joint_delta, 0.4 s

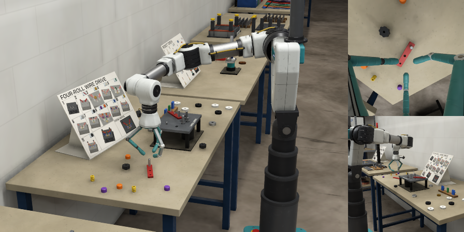R joints 83 -1 -94 62 -96 83 53, 538 170 56, 0 0 -100, -98 -18 0, 41, tips 0 -27 167, 23 13 168, -23 14 167. Torso joints 365. Base. Camera 264 1995 927, 9 -93 -35, -100 -10 -1

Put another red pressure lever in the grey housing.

R470497484481483471490499t500499501i500500500m501500500 B500500500
